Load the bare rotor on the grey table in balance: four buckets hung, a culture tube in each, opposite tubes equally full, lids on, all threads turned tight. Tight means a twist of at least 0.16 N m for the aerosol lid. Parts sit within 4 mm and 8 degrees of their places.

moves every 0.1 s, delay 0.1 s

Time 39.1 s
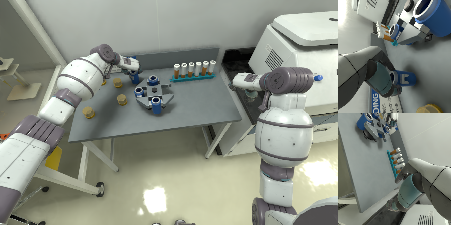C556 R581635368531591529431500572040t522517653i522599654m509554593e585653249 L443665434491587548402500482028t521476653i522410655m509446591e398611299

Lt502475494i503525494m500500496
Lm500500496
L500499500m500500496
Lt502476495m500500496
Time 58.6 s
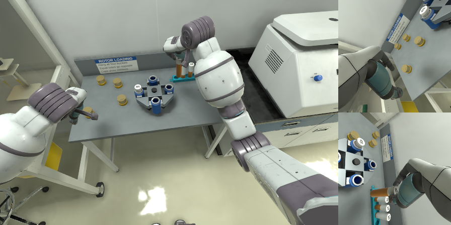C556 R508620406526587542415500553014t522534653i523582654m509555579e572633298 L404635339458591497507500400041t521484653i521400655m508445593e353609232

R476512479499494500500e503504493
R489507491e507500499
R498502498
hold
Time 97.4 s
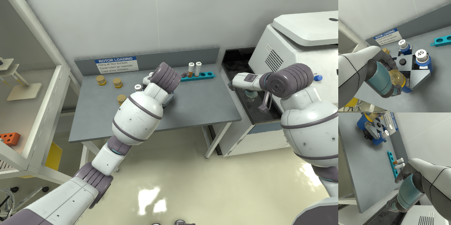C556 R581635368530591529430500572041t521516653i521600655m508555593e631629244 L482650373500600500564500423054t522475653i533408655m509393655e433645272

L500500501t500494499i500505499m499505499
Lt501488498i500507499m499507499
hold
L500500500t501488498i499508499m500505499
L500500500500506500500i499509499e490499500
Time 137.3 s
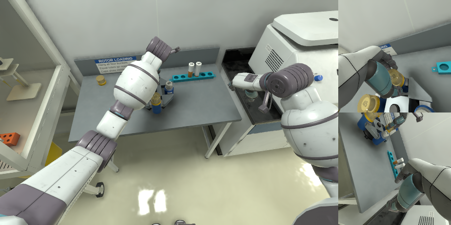C556 R581635367530591529430500572041t521516653i521600655m508555593e632629244 L476650413502600500569499427053t522479653i534405655m509406655e437629296

L501500499500483502500t500496500i500506500m500506500
Lt500496500i500506500m500501500
Lt499500500i500506500
L500500500i500506500
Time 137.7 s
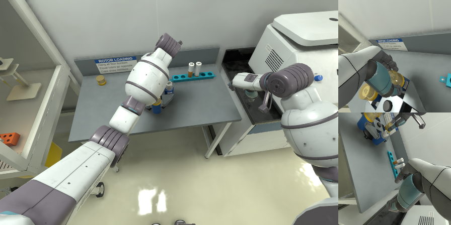C556 R581634368530591529430500572041t521516653i521600655m508555593e632629244 L476650414501600501584500446045t522476654i534413655m509409655e449627300

Lt500495499i500502499m500503499
Lt501489498i499503499m500506498
L500500500499515500500t501484497i499505498m500508498e481503496
L499500500499535500500i499507498
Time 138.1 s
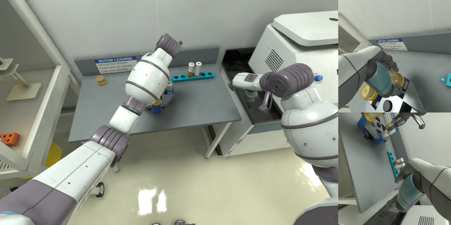C556 R581635367530591529430500572041t521516653i521600655m508555593e631629244 L476650413500600500583500444042t522475653i534414655m509410655e448626300

L498500500500550500500t501485498m499508498
L498501499500558500500e438503484
L498501499500559500500i499506499
L497501500500557499500t499485497
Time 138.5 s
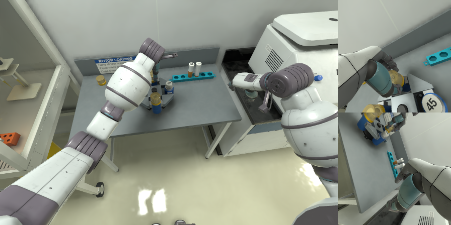C556 R581634368530591530430500572041t521516653i521600655m508555593e632629244 L476650414498600499523500403041t523475653i534415654m508411654e429629295

L497502501500554498500
L497501501500550498500
L496501502500548499500
L497502502500547499500
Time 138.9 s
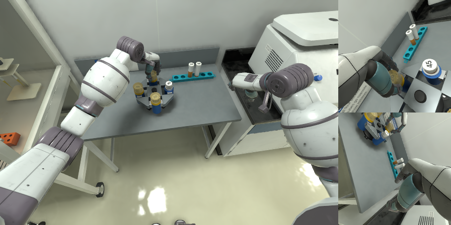C556 R581635368530591530430500572041t521516653i521600655m508555593e632629244 L476650413498600500449499414041t523474653i534414655m508411655e410622296

L497502503499547499500
L498502503499547499500t499493499i499504499m500505499
L498502503499548499500t500499500i500501500m500501500
L499502502499540499500t500501500i500499500m500500499
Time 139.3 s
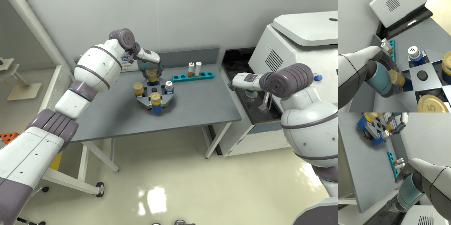C556 R581635368530591529430500572041t521516653i521600655m508555593e632629244 L476650414499600500406499466041t523474653i534414655m508410655e408611305

L500502501499521499500t500501500
L500501500499497499500i500499500m500499500
L500500499500473499500t500501500i500498500m500498500
L500500499500458499500t500504500i500495500m500495500e485532469
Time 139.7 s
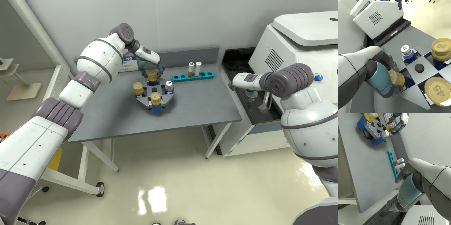C556 R581635368530591529430500572041t521516653i521600655m508555593e631629244 L475651414500600500403500475046t523477653i534412655m508409655e410607308

L500499499501453499500t499508500i500489500m500493500
L501499499501453499500t499508500i500489500m500492500e496530471
L501499500501453500500t499504500m501495500
L502500500501453500500
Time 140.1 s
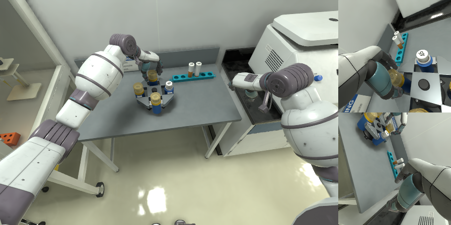C556 R581635368530591530430500572041t521516653i521600655m508555593e632629244 L476651414500600499434499425063t522484653i534401655m508401655e408617299

L501499500502452500500
L501500500501449500500
L501500500501446501500t499496500i500502500m500502500
L502499501501442501500t499493500i500505500m500505500
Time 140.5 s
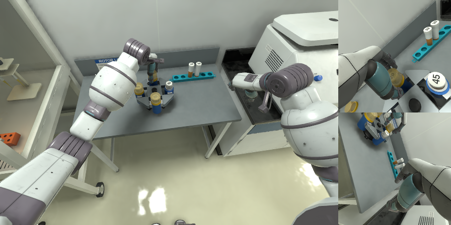C556 R581635368530591529430500572041t521516653i521600655m508555593e632629244 L476651414502600499500499400064t522484653i534400655m509400655e417627293

L502499501500440501500m500505500
L502499500500444502500t500496500i500505500m500505500e560494517
L501499500500452502500t500497500i500505500m500505500
L501499500500470502500t500497500i500505500m500505500
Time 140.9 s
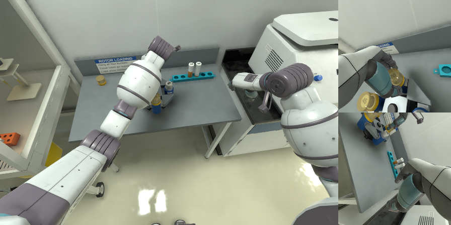C556 R581635368530591529430500572041t521516653i521600655m508555593e631629244 L476651414502600500573499432051t521478653i534406655m509406655e440629297

Lt500497500i500506500m500505500
Lt500496500i500506500m500500499
Lt500501500i500506500
L500500500500500501500i500506500
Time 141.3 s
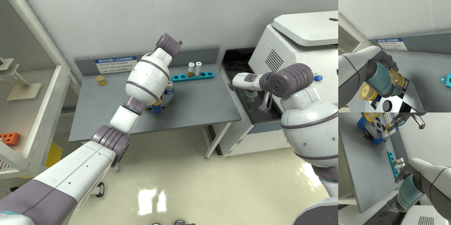C556 R581635368530591529430500572041t521516653i521600655m508555593e632629244 L476651414501600500584499446045t521476653i534413655m509408655e449627300

Lt500496499i499502499m500503500
L500501500500509500500t501489499i499503499m500505500
L499501500499527500500t501484498i499505499m499507499
L498501499499544500500i499506498e451510485
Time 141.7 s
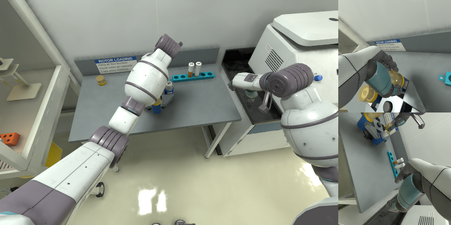C556 R581635368530591529430500572041t521516653i521600655m508555593e631629244 L476651414500600500574500433042t522474653i534414655m509409654e444628298

L498501499500555500500t500485497i499508498m500508498
L498502499500559500500
L498502500500559499500m500507498e441491493
L497502501500556499500
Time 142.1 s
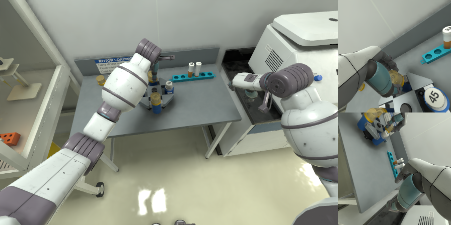C556 R581635368530591530430500572041t521516653i521600655m508555593e632629244 L476651414498600499511499401041t523474653i534415654m509410654e427629294

L497502501500552498500
L497502501500548498500
L497502502500547498500t498486498
L497502502499547499500
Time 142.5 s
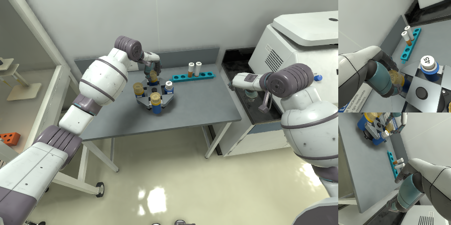C556 R581635368530591530430500572041t521516653i521600655m508555593e632629244 L476651413499600500441499420041t523474653i534414654m509410654e409621296

L498502503499547499500
L498503503499548499500
L499502502499545499500t496486497
L500502501500529499500
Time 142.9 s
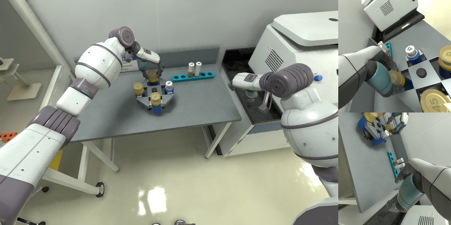C556 R581635368530591529430500572041t521516653i521600655m508555593e632629244 L475651414499600500403499476041t525474653i534414655m509410654e410609307

L500502501500512499500
Lt494487498
hold
L501502499501501500500t493487497
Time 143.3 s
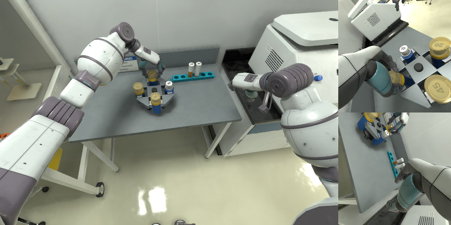C556 R581635368530591529430500572041t521516653i521600655m508555593e632629244 L475650414500600500400500492040t524473653i534415654m508410654e413604312

L502503494510501501500
L502504489518501502500t495490498i500505499m501505499
L502503490515501502500t499496500i500501500m500502500
L501502495t501500500i500498500m500499500
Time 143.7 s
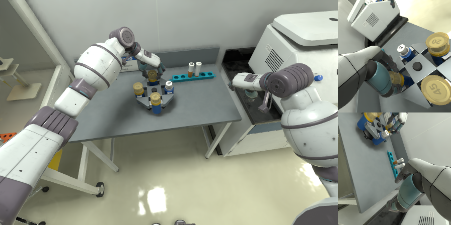C556 R581635368530591529430500572041t521516653i521600655m508555593e632629244 L476651412497599516400498492039t523473653i534416654m508410654e408609306

Lt501501500
Li500498500m500499500
Lt500501500i500498500m500499500
Lt500502500i500496500m500497500
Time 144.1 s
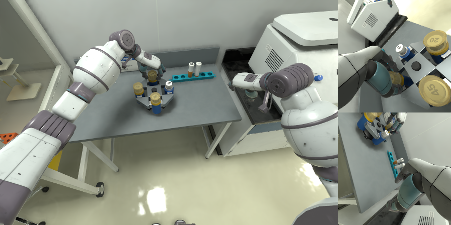C556 R581635368530591529430500572041t521516653i521600655m508555593e631629243 L476651411497598519400498493043t524475653i534414654m508409654e406611303

L500497499t499506500i500491500m500494500
L500493500500499500500t498508500i500490500m500493500
L498481501500495500500t498505500m501496500
L493470502499488499500t498500500i500499500m501501500
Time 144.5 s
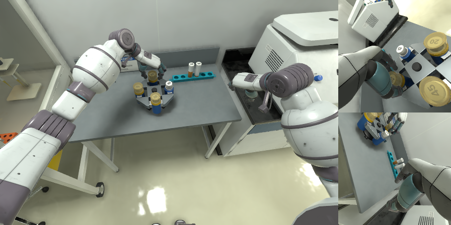C556 R581635368530591529430500572041t521516653i521600655m508555593e632629244 L476649411497598519400498492058t523482653i534404654m508402654e406611304

L477469507498478499500t499501500i500497500m501499500
L460476511497470499500t499502500m500498500
L448487514498469498500
L443495515498470498500
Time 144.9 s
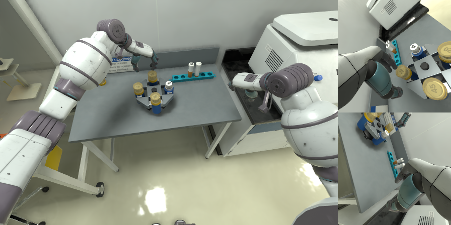C556 R581635368530591530430500572041t521516653i521600655m508555593e632629244 L461637415492599513411499454062t521484653i534401654m509400654e397608301

L441501515498471498500
L441501516499472498500
L441501516499472498500
L441500516499472498500
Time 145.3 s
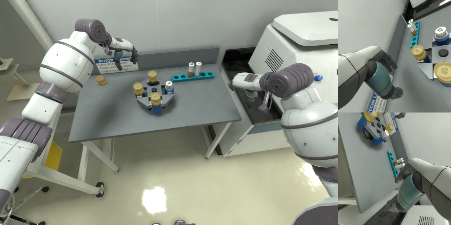C556 R581635368530591529430500572041t521516653i521600655m508555593e632629244 L439637420491599507434499425063t521484653i534401654m509400654e391608297

L441500515499471499500
L441501515500471499500
L441503515500471498500
L441507515500469498500
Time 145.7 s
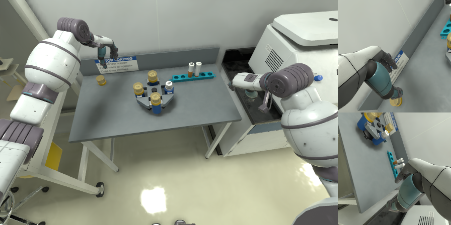C556 R581635368530591529430500572041t521516653i521600655m508555593e632629244 L413637426493600501472499404063t521484653i534401654m509400654e387607294

L446519514501466498500
L453531513501463498500
L467545509501464498500
L480551506502467498500
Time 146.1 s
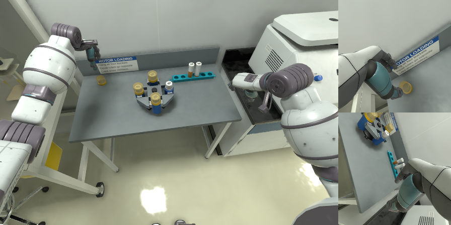C556 R581635368530591529430500572041t521516653i521600655m508555593e632629244 L391646432498600498523499403063t521484653i534401654m509400654e388608295

L492549502502474499500
L499537501501482501500
L501520500501490501500
L502509499
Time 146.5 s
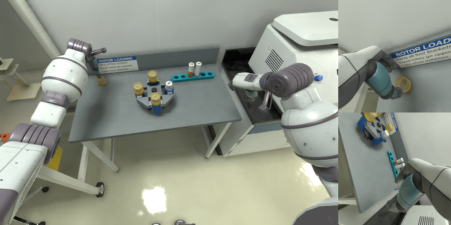C556 R581634368530591529430500572041t521516653i521600655m508555593e632629244 L388663433501600500554499416063t521484653i534400654m509400654e397614295

L501502499500500501500
hold
L501503500t500497500i500502500m500502500
L500515500t500494500i500505500m500505500
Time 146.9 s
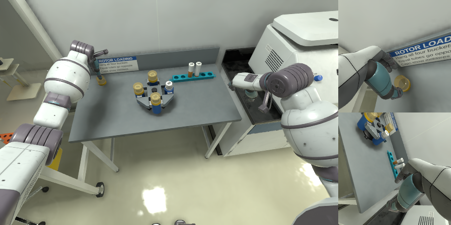C556 R581635368530591529430500572041t521516653i521600655m508555593e632629244 L388665433500600500555500417062t521483653i534401654m509400654e398615296

L500528499
L500532499t500495500i500504500m500505500
L500525500500500501500t500496500i500504500m500505500
L500514500t500496500i500504500m500505500
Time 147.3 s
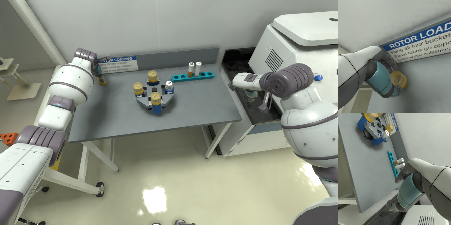C556 R581635368530591529430500572041t521516653i521600655m508555593e632629244 L388675432500600500555500416051t521478653i534406654m509406654e400616295

Lt500496500i500504500m500505500
Lt500501500i500504500m500501500
Lt500500499i500499500
Lt500494499i500501500m500502499
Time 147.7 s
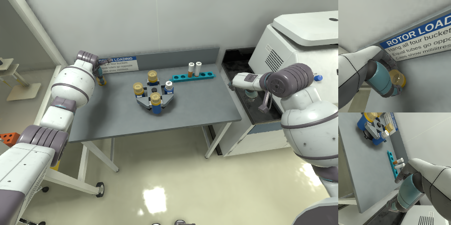C556 R581635368530591529430500572041t521516653i521600655m508555593e632629244 L388677432499600500555500416046t521477653i534410654m509410655e401617295

Lt501488498i499503499m500505498
Lt501485498i499506499m500507498
hold
Li499506499
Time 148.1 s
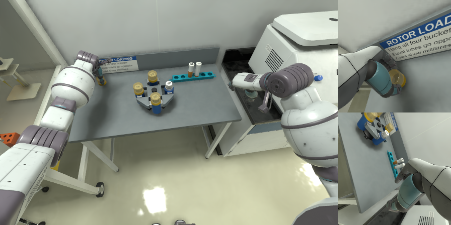C556 R581635368530591529430500572041t521516653i521600655m508555593e632629244 L388677432499600500555500417043t522473653i533410654m509410654e401617295

hold
hold
L499500500
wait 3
L500481500
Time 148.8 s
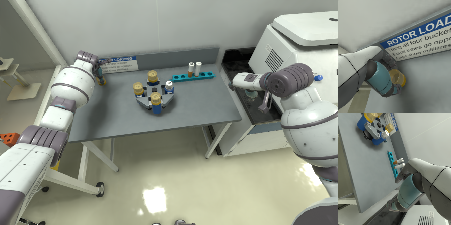C556 R581635368530591529430500572041t521516653i521600655m508555593e632629244 L388677432499600500555500417043t522473653i533410654m509410654e401617295

L500462500e489492500
L500446500500499500500e486488503
L502442499
L508440497
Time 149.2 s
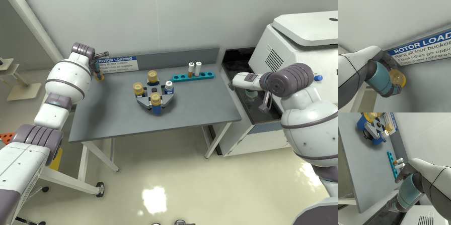C556 R581634368530591530430500572041t521516653i521600655m508555593e632629244 L388664432499600500555501417043t522473653i533410654m509410654e397614295

L517441495500499500500
L532452490
L545465486499499500500
L554480482499499500500e513508501
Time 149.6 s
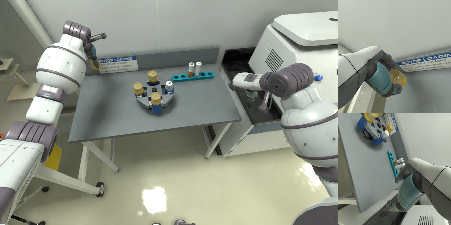C556 R581635368530591529430500572041t521516653i521600655m508555593e632629244 L395640430499600501557501418043t522473653i533410654m509410654e396612297

L559491481e516511499
L560498480499499499500e520514499
L561500480499499499500t499488498e523514500
L561500480500499500500e525513500
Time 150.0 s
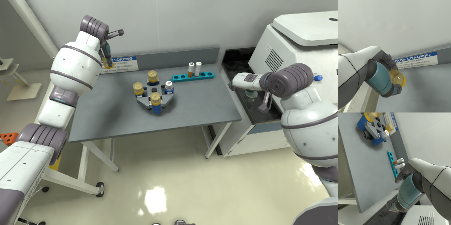C556 R581635368530591529430500572041t521516653i521600655m508555593e632629244 L418635422499600501558501418043t522473653i533410654m509410654e402617296

L562500480500499500500e527512501
L561501480499499500500e529512502
L560501480e530510503
L560500480499499500500e531509503
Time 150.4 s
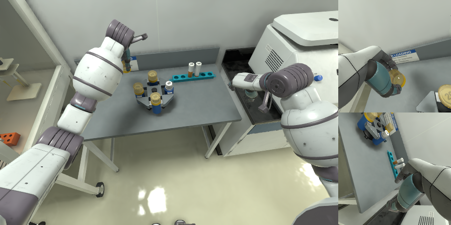C556 R581635368530591529430500572041t521516653i521600655m508555593e632629244 L444635414499600501559501419043t521474653i533410654m509410654e413622296

L560500480e532508503
L560502479e534508503
L559500480500499500500e535506503
L559500480e536504502
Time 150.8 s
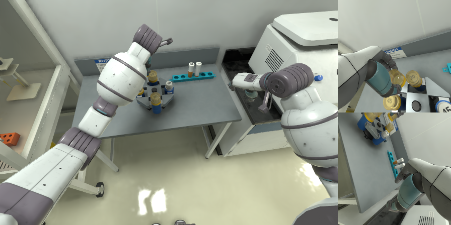C556 R581635367530591529430500572041t521516653i521600655m508555593e632629244 L469635406499600501560501420043t521474653i533410654m509410654e426626297

L558502481e536503502
L550505483e532503501
L539507486499499500500e526504499
L522504493
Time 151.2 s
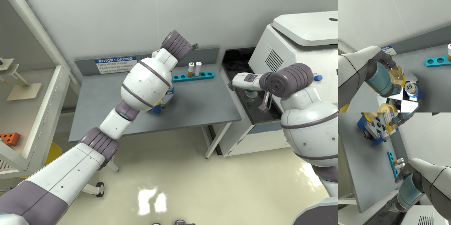C556 R581635368530591529430500572041t521516653i521600655m508555593e631629244 L493636398499600501561501421043t521474653i533410654m509410654e440628298

hold
hold
hold
Lt501487498
